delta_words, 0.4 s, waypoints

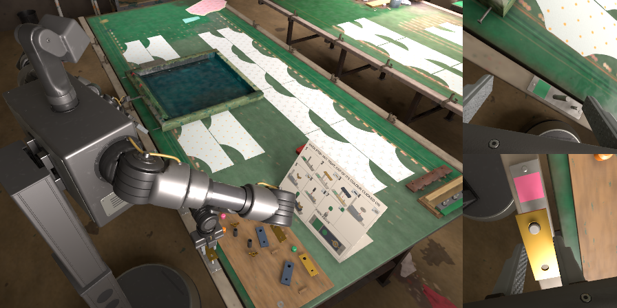R -92 1111 623, 0 100 -1, 88 0 48, 33. L -463 1021 1230, 47 85 24, 71 -20 -67, 110. Base. Camera 1960, 0 70 71, 100 1 0

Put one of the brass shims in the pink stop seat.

R down 36 near 1 tipaway 0 close 33 L right 0 B500500500
